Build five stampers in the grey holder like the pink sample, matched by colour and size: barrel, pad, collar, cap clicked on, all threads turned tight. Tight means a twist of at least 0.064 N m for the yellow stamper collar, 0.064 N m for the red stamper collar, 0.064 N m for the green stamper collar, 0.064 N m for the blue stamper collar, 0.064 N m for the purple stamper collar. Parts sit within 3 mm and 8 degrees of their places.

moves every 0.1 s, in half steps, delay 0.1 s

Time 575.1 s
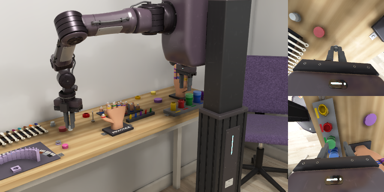C519 R548627659497600499455500589049e611527688 L428640575500600500597500475013e441529515

R406526555496562509500 L600478574
R403528555499568512500 L600476574
R403528555501570510500 L601478572
R403528558501570510500 L600478574
R403528558502568511500e427532490 L601480572
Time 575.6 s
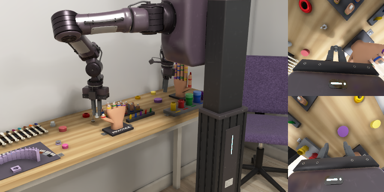C519 R521635675489599502517500599049e594534688 L455634596500600500597500475013e434530534

R406528557503562509500 L606482569
R412526556504554508500 L610486562e497506630
R424522548506542506500 L613490554
R438518538504530505500 L616494549
R456512526502518504500 L621496545
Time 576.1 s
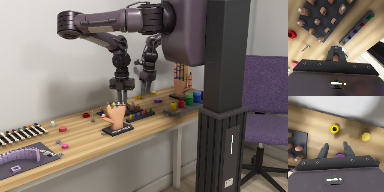C519 R499642688486598510558500582049e575542683 L481631612500600500597500475013e434533569

R473508518503510502500 L621498545e553512637
R486502510502506501500 L621498543e568498635
L621498543e582496625
L619498541e591492612
L614498538e592496593
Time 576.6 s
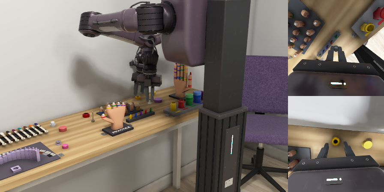C519 R493643692486598512564500577049e571543681 L517631625500600500597500476013e454534604

L600498534500500500500
L582498529
L560500521
L540500512
L521498505
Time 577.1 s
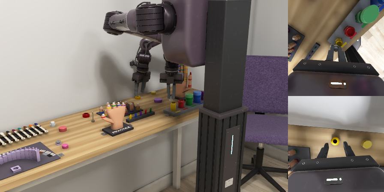C519 R494643692485598512564500577049e571544681 L538631633499600500597500476013e472537617

hold
hold
hold
hold
L498500499
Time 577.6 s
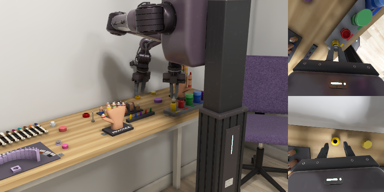C519 R494643692485598512564500577049e571544681 L539631633500600500597500476013e473537618

R501498496 L497500498
hold
R499498497
hold
hold
R496510499 L499510497
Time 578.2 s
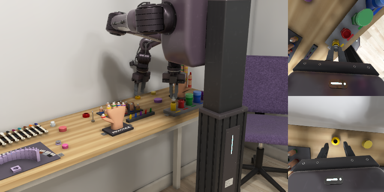C519 R493644692485598512564500577049e571544681 L538631633500600500597500476013e472537617

R492524502 L498520496
R493528500 L498520496
R494522501 L499514497
R497516501 L501510498
R500510500 L501508498
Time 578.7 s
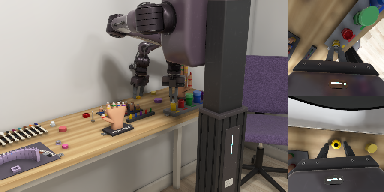C519 R492650692485598512564500577049e568547678 L538636633500600500597500476013e473539617

R501504498 L501506498
hold
hold
hold
R501498498502500501477 L499500497500500500510
hold
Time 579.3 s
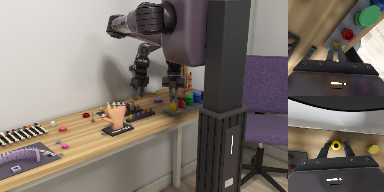C519 R492651692485598512564500577049e568548678 L538636633500600500597500476013e473540617

R501498498500500500500
hold
hold
hold
R503490495500496500500e494488501 L499490497
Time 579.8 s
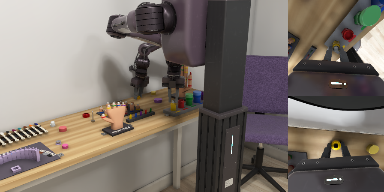C519 R492651692485598512563500577032e568548678 L538636633500600500597500476023e473540617

R507474490500492500494e504480508 L498472496
R518464473500478500500 L478462493500500500511
R537466448500456500500 L448466484
R550468430500434500500 L419476477e425470454
R556470420500418500500 L398490472e414470438
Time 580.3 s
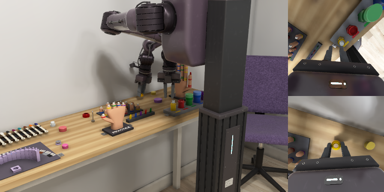C519 R499643682482598507535500594031e578540684 L527629630500600500597500476033e462534611

R557474418500410500500 L386498469
R556478420500408500500e534460513 L383502470
R554478423498408499500 L383504470
R555478426499408497500 L384504468
R556478427501408498500 L386502469e447482397
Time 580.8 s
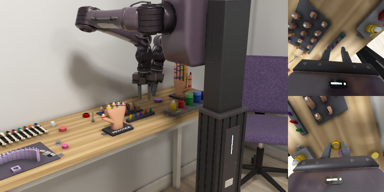C519 R514636661483598491450500587031e587530688 L495630622500600500597500475034e440528586

R558478428500408500500 L386504469e459480400
R560478425500408500500 L383504470e469486400
R562478421500410500500 L383504470500500500500e478490401
R563480424498420499500 L385502471e486492409
R556484434498436499500 L385502471e494496423
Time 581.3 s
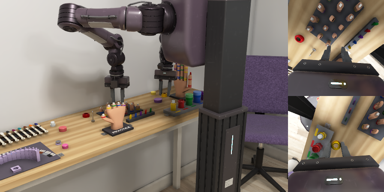C519 R531630640496598481402500520031e586522687 L462631614501600500597499476034e432524557

R545492448500456500500 L387502470e497508428
R531502465500474500500 L386502472
R518506481500486500500 L386504469
L385502471
L386502472
